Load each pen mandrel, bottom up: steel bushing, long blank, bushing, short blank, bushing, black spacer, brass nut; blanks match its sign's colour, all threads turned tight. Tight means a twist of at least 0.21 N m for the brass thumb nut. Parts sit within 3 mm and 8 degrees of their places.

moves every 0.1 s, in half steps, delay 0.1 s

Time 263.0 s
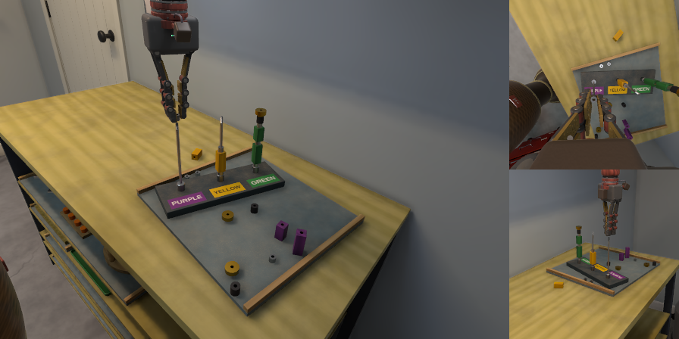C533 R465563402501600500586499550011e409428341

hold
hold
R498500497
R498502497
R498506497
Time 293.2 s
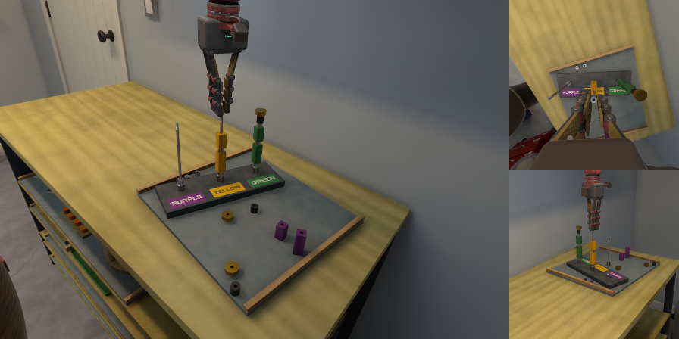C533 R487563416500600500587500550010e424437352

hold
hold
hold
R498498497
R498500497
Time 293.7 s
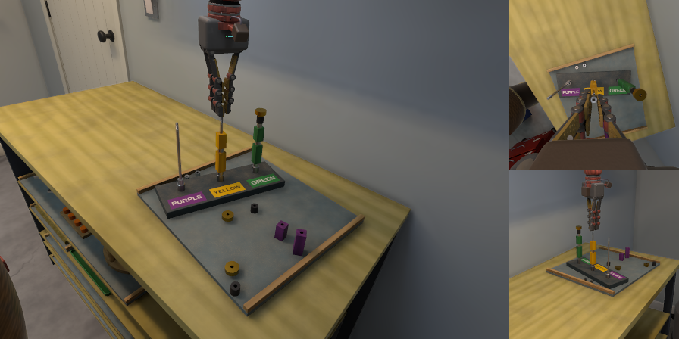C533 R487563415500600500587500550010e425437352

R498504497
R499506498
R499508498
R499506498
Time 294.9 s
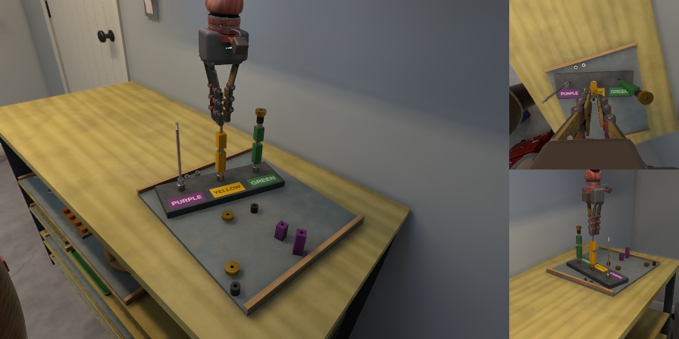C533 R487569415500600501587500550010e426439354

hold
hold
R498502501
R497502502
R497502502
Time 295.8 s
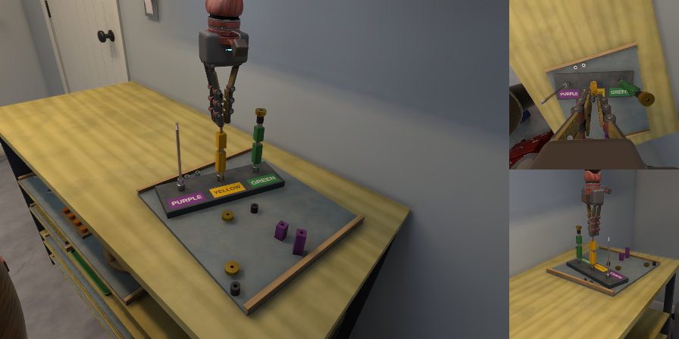C533 R487570415500600500587500550010e427440354

R498522497
R499520498
R498514497
R498508497500500500512
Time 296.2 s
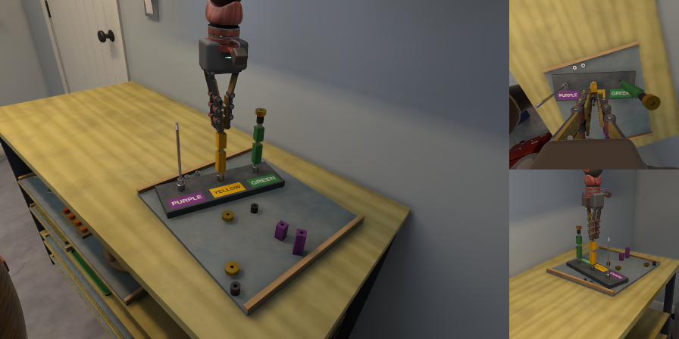C533 R487574415500600500587500550010e428442355

R498502497
hold
hold
hold
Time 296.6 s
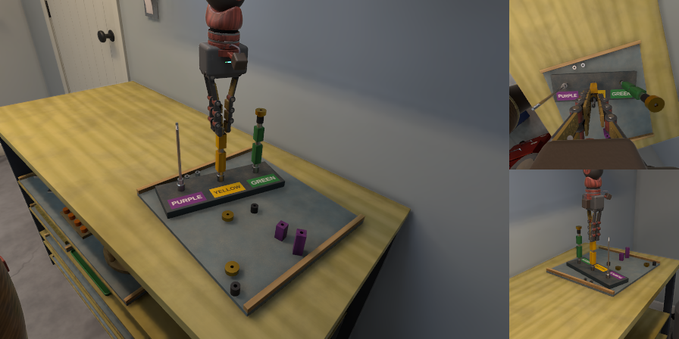C533 R487575415500600500587500550016e428442356

hold
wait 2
R506494483
R519492464
R533490440
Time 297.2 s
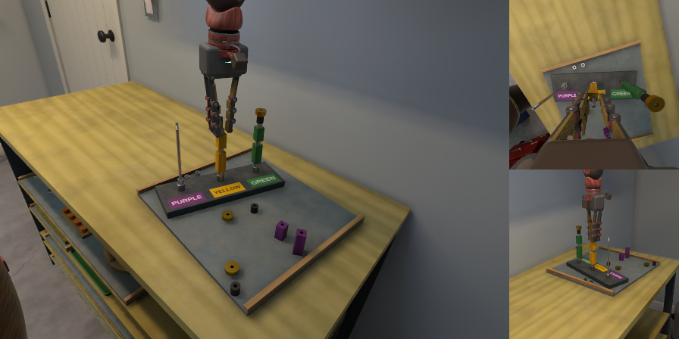C533 R488575414500600500587500550023e428442355

R543496426500500500504
R556516419
R561542425499500498500
R563566444
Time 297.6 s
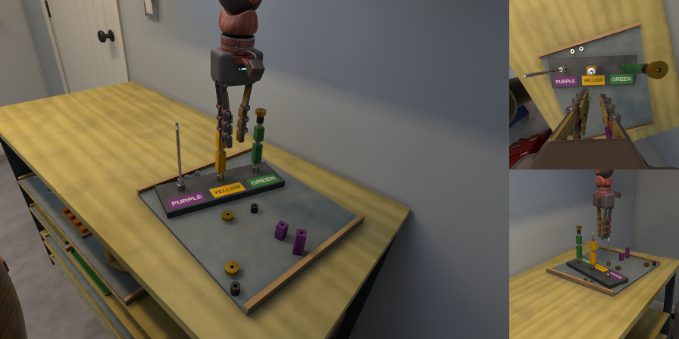C533 R497576401500600501587500550023e433442349

R558580468
R541586484
R523586492
R507572496
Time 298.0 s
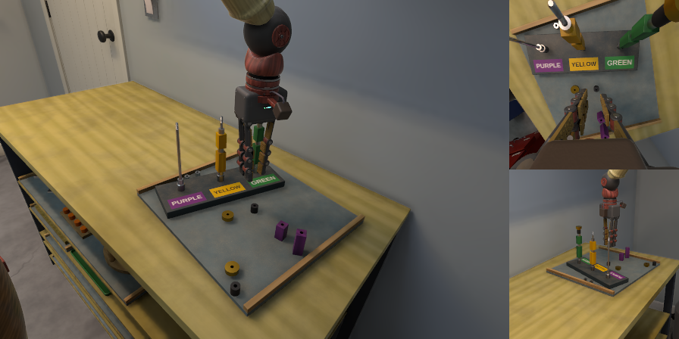C533 R509592393500600500587500550027e444452349

R499558498
R497536499
R497522499
hold
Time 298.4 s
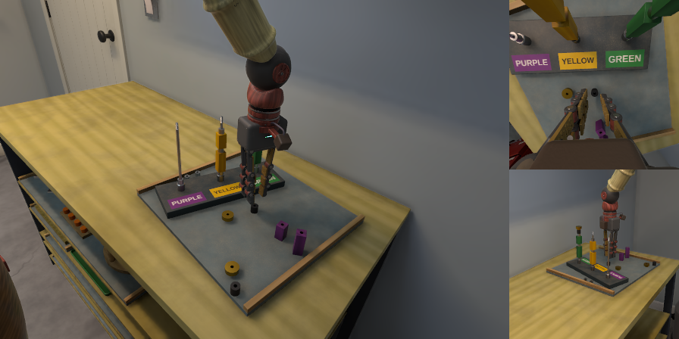C533 R510605392500600500587500550027e449460352

R497500499
hold
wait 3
R496496500
hold
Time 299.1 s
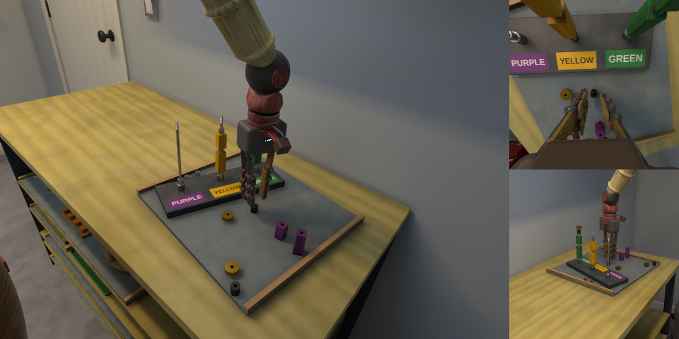C533 R510606392501600500587499550027e449461352

hold
hold
R497510499
R500524500
R499534498
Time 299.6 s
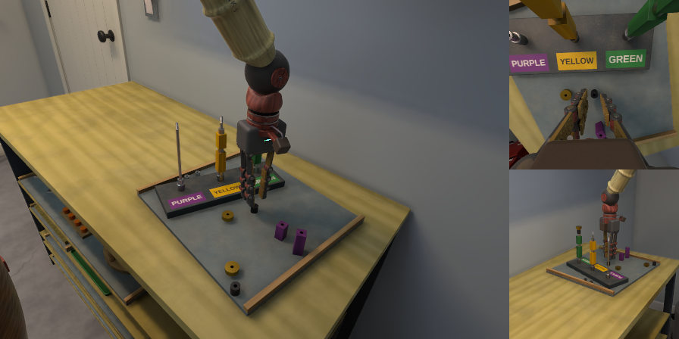C533 R510606393501600500587499550027e449461352

R500530500500500500485
R497524499
R496514500
hold
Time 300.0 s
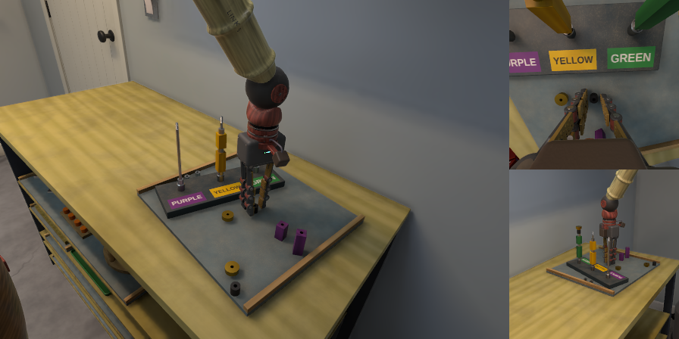C533 R510614393500600500587500550026e452466354

hold
hold
R499496498
hold
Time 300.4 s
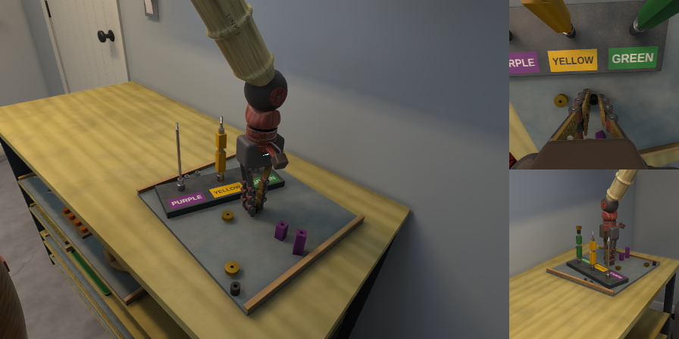C533 R510614393500600500587500550016e452467354

hold
hold
R496478500
R492454502
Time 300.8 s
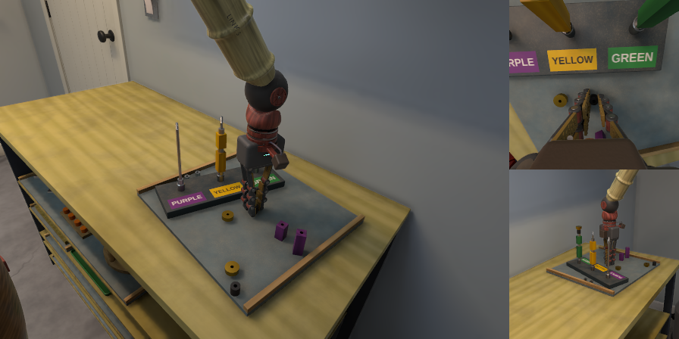C533 R510614393500600500587500550015e452467354

R487420510
R478400514
R470388521
R465388524
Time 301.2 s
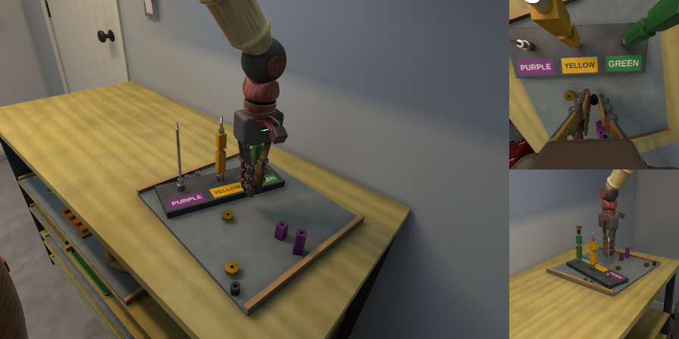C533 R508599395501600500587499550015e446457352

R464388527
R465390528
R464394529
R462400530
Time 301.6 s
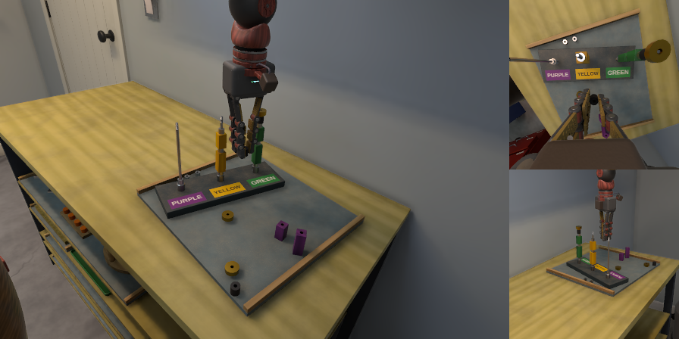C533 R501577400501600500587499550015e436444349

R456418540
R451444552
R453472556
R461492549
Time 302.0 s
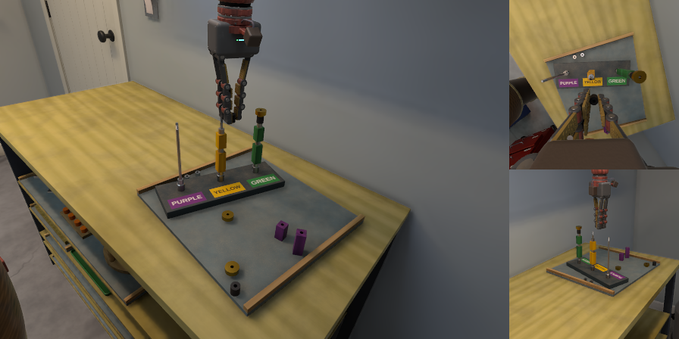C533 R492563409501600500587499550015e427437349

R472502532
R483502519
R491498505
R496498500
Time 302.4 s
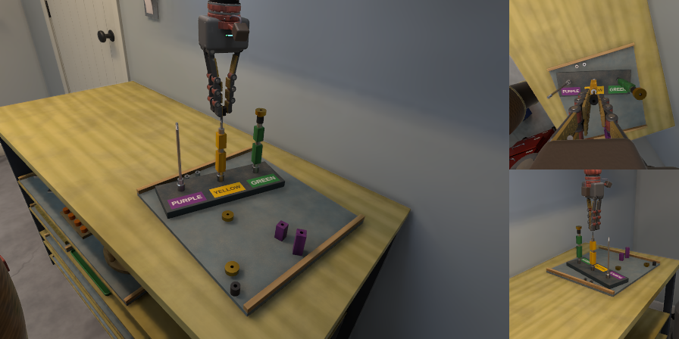C533 R487563415501600500587500550015e424437352

hold
hold
hold
hold
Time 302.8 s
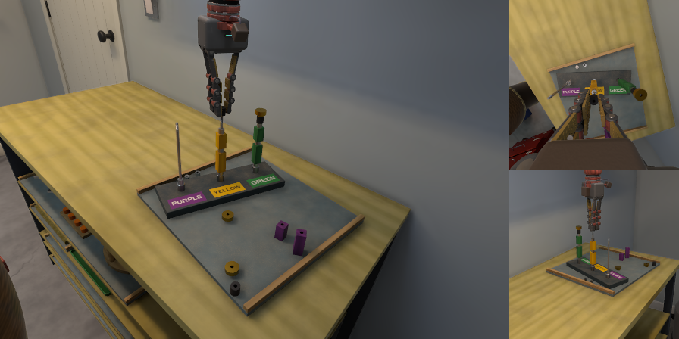C533 R487563415500600500587500550015e424437352

R497498499
R497502499
R497506499
R499508498
R499506498502500499500
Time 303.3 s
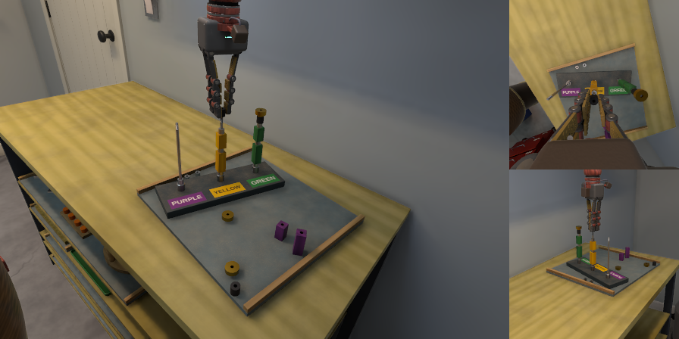C533 R487564415500600500587500550015e425438353

R499506498
R497506499
R497506499
R499506498
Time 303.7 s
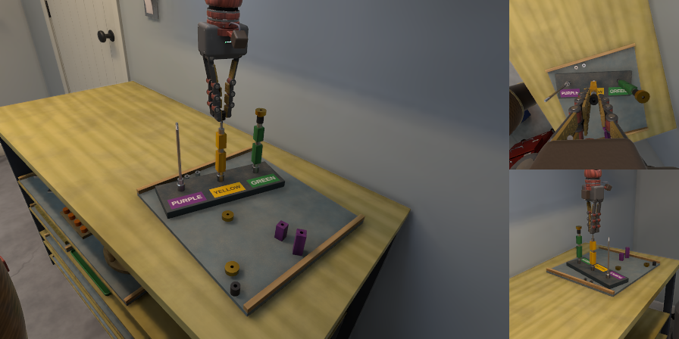C533 R487566416501600500587499550015e425439353

R499508498
R499508498
R496506497
R496504497
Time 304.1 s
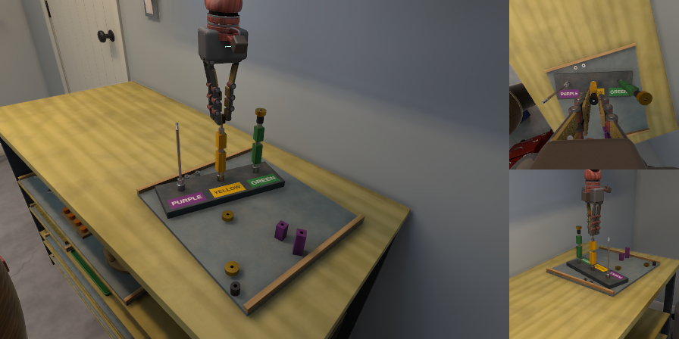C533 R487568416501600500587499550015e426439354

hold
hold
R498502497
R499502494
R498502492
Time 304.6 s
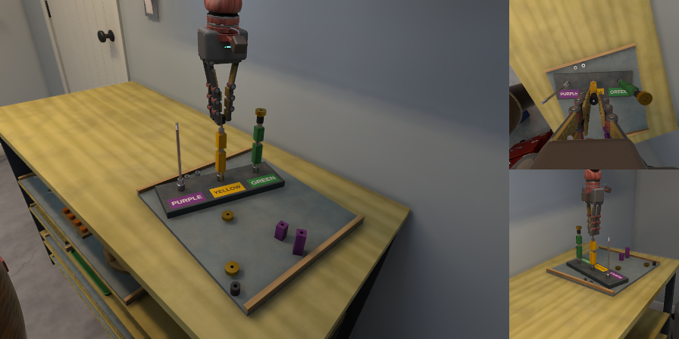C533 R487568416501600501587499550015e426440354

R497502490
hold
hold
hold
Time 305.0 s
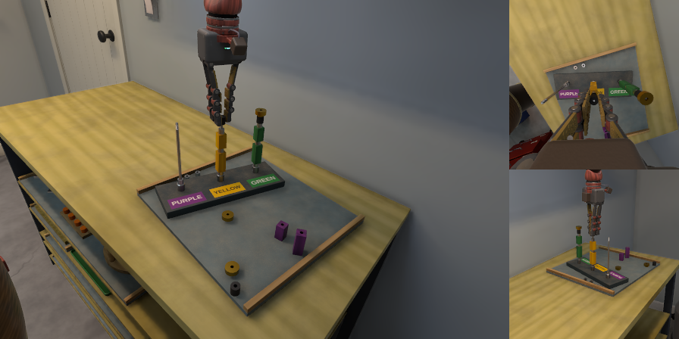C533 R487569415501600501587499550015e426439353

R498504497
R497512499
R497516499
R497512499498500501511
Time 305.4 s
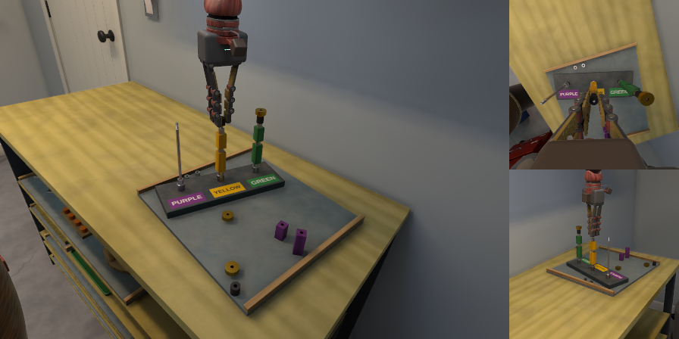C533 R487570415501600501587499550015e426440354

R499504498
hold
hold
hold
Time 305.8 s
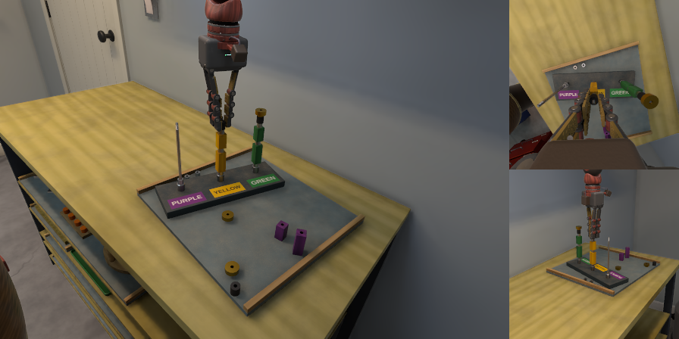C533 R487572415500600500587500550015e427441355

hold
hold
hold
hold
hold
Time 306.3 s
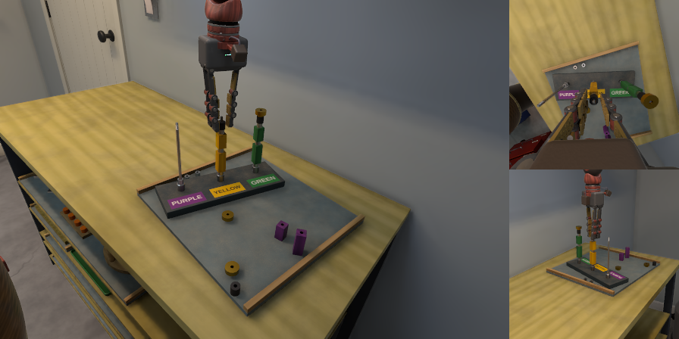C533 R487572415500600500587500550027e427441355

R506494483
R516492463
R531490440
R537496422502500499510
R538518415
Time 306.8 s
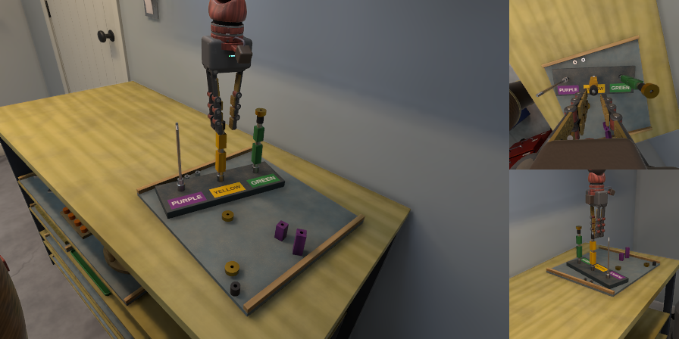C533 R490571409500600500587500550027e428440351

R529544416
R513574429
R498592444
R487600457
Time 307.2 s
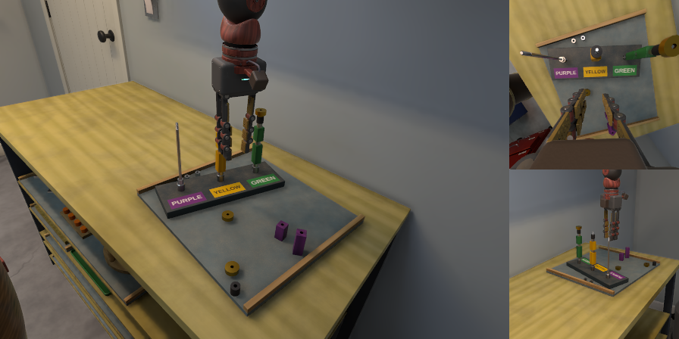C533 R497579393500600501587499550037e433441346

R487594464
R488580470
R490564478
R492546486
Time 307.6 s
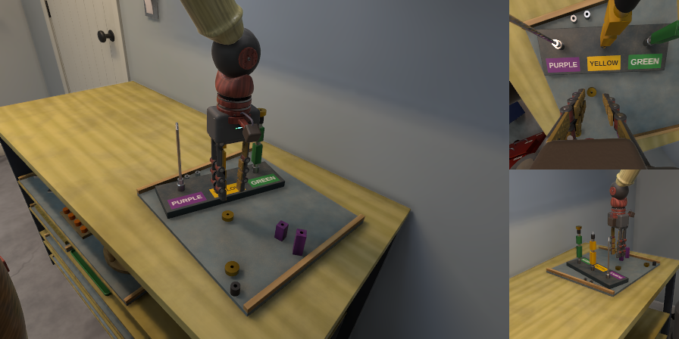C533 R496599386500600501586499550037e440450347

R494528494
R496510497
hold
hold
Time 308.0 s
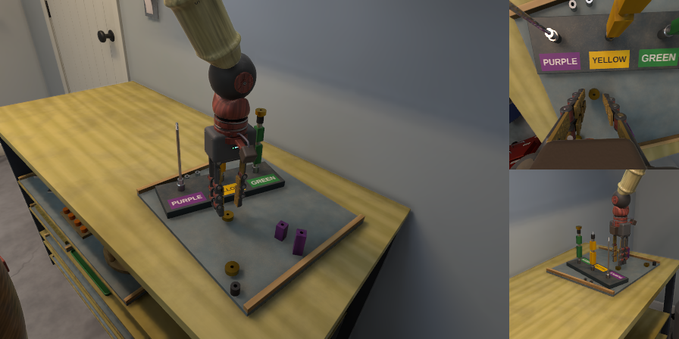C533 R495607384501600501586499550037e442454348

R497508499
R500522500498500501500
R497532499
R500528500500500500485
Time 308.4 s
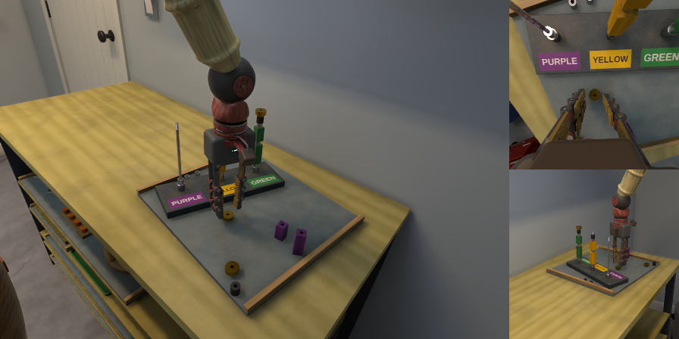C533 R495609384500600500586500550037e444455349

R497522499
R497512499
hold
hold
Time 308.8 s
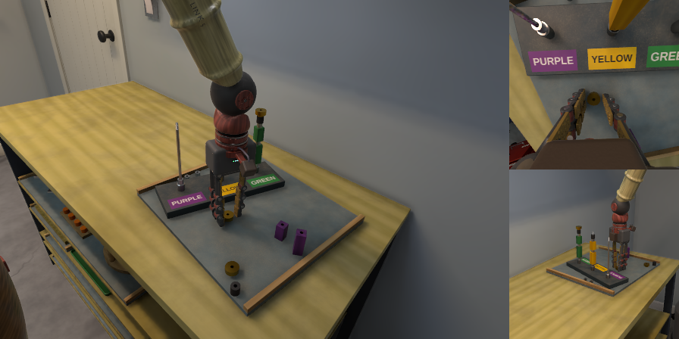C533 R495614384500600500586500550033e446459350

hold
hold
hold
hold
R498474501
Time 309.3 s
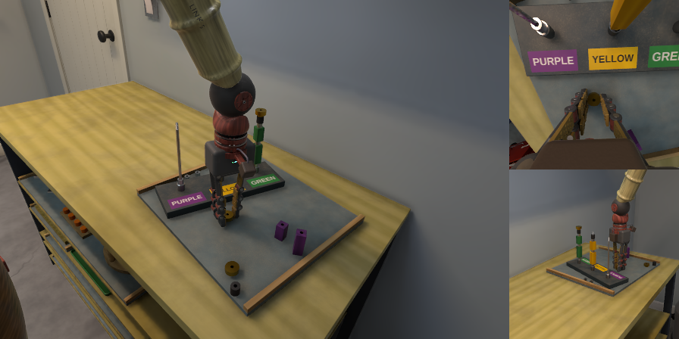C533 R495615384500600500586500550026e446459350

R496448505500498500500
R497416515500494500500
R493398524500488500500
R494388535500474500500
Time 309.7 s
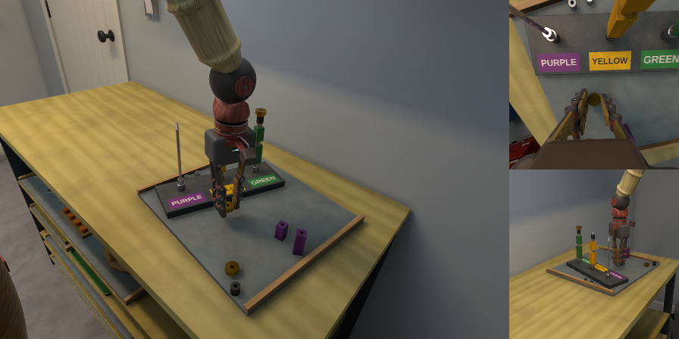C533 R495606385500600500586500552026e442454349

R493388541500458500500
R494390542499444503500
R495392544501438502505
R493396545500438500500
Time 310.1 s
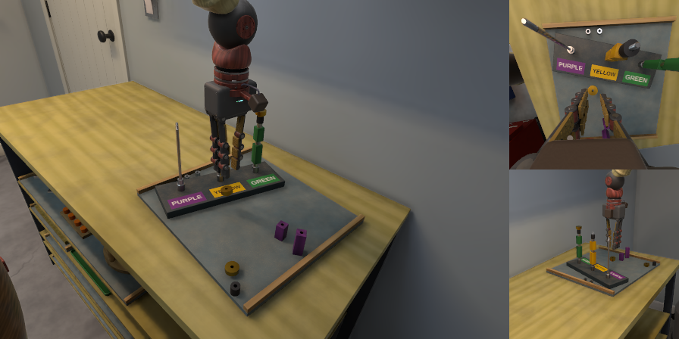C533 R494584393501600500569499572022e433442347

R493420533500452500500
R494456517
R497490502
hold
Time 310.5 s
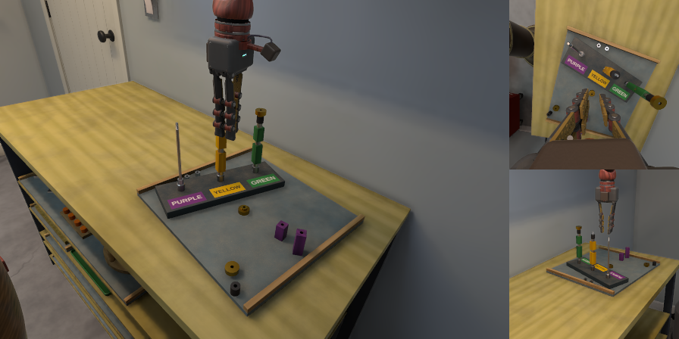C533 R493568400501600500542500591022e427437346

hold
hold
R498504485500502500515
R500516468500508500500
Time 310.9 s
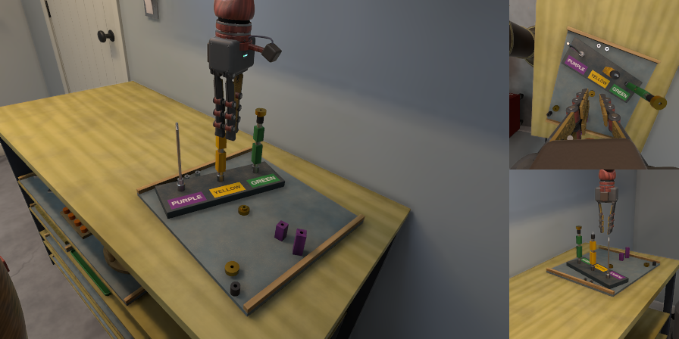C533 R493569400500600500543500590022e428437346

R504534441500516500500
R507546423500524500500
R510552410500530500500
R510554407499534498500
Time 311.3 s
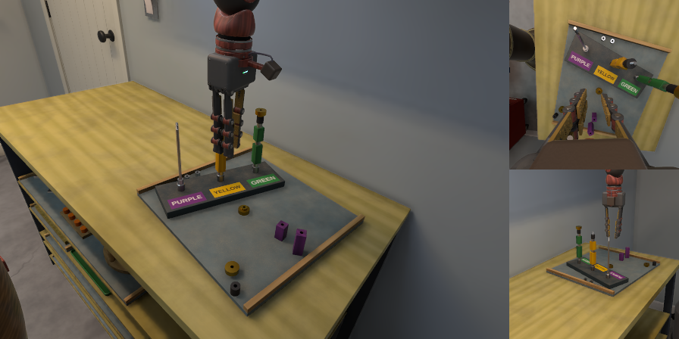C533 R494575389500600500551500586034e430438342

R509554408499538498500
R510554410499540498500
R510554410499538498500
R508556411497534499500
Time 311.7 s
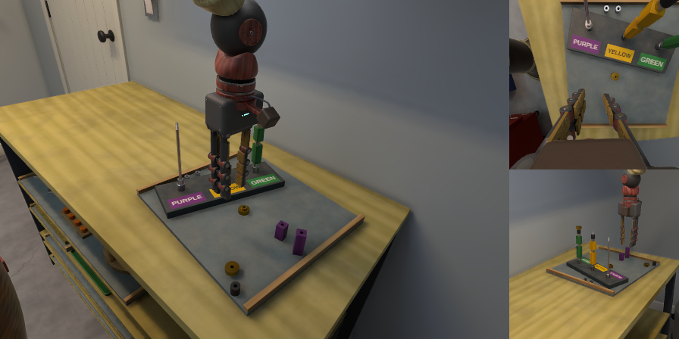C533 R497587371500600501572500570037e435440336

R507554414498530501500
R506552421500524500500
R504546438499514498500
R503538455499506498500
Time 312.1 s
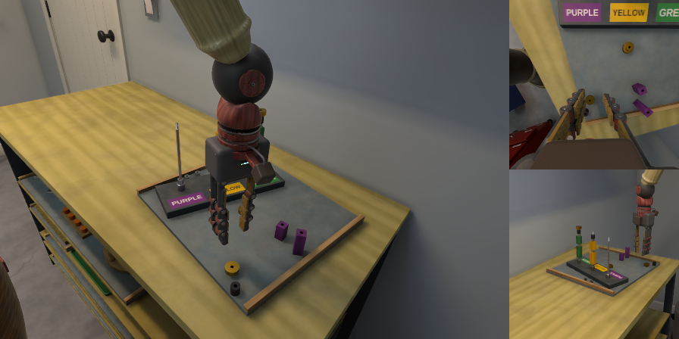C533 R500599354499600501585500553037e443445330

R500528475
R499520487
hold
hold
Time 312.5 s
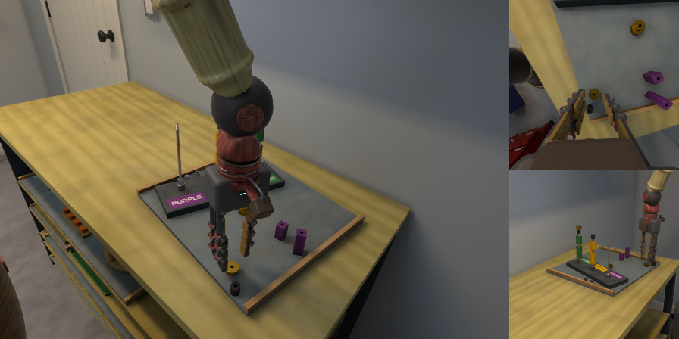C533 R500606347500600500586500550037e446449328

R497496499
hold
hold
R497510499
R497522499
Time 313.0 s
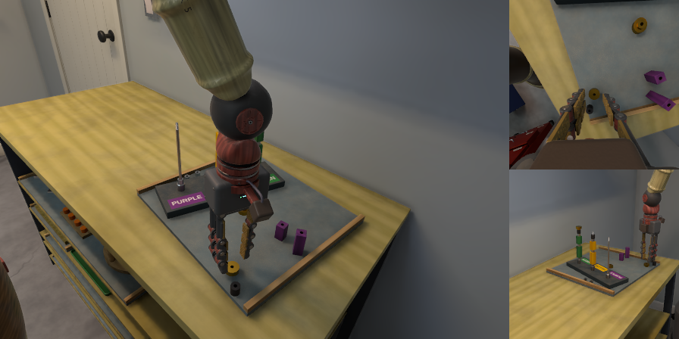C533 R500607347500600500586500550037e447450328

R496532500
R498528501499500498485
R497522499
R497512499
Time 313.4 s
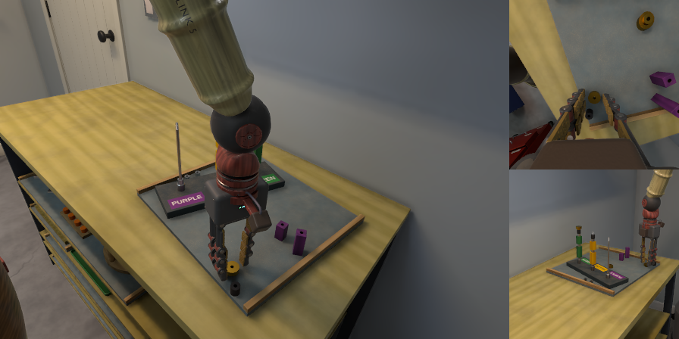C533 R500613347500600500586500550037e450454329

hold
hold
R497496499
hold
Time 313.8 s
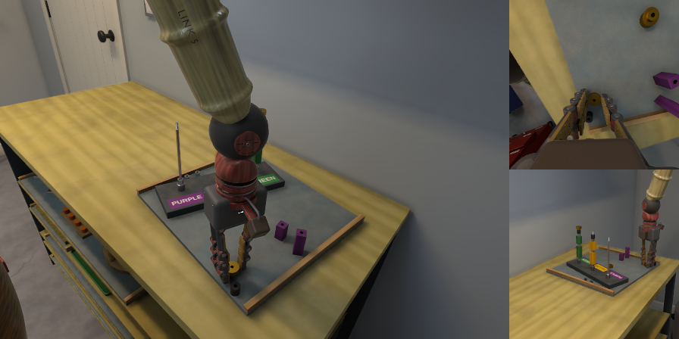C533 R500615347501600500586500550026e450455330

hold
R497496499500500500495
hold
hold
R497474504
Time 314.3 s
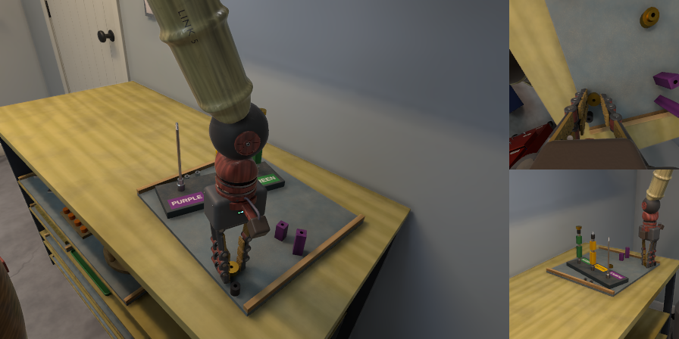C533 R500615347500600500586500550026e450455330

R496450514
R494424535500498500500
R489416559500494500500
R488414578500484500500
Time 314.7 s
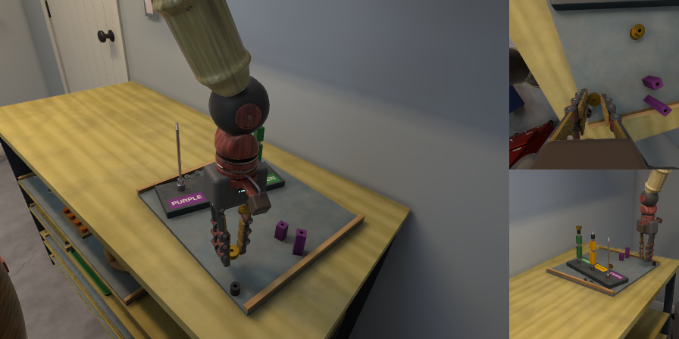C533 R500605352501600500586500551026e446450330

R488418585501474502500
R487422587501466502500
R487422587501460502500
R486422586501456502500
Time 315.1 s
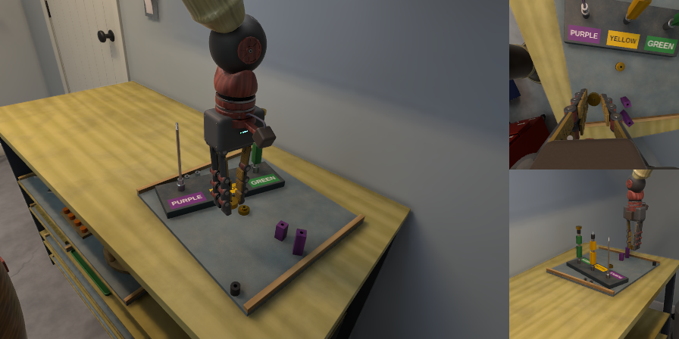C533 R497589369501600499575500566027e437442335

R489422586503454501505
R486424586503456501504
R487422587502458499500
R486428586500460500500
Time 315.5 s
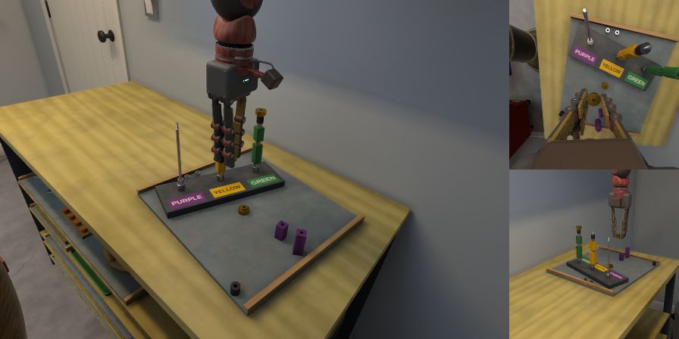C533 R495574387500600500551500586026e430437340

R484438582501464502500
R479458582501472502500
R477474582503478501500
R475490571502486499500
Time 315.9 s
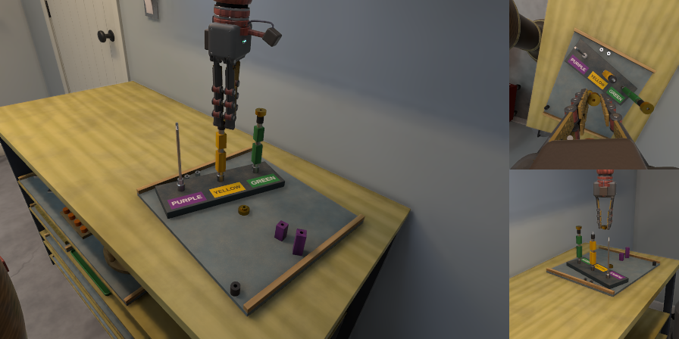C533 R491563404500600500530500596026e426435346

R476498557502492499500
R482502537
R489500522
hold
